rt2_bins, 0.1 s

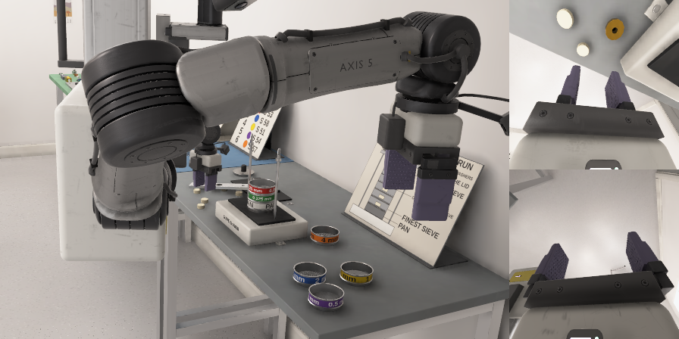R 386 -470 483, 0 0 -100, 0 -100 0, 94. L 193 700 89, 0 -1 -100, 63 -77 1, 42. Base. Camera 107 -1139 721, 12 95 -30, 99 -11 5

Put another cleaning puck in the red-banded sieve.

0 128 128 128 128 128 128 0 127 132 122 128 128 132 141 128 128 128
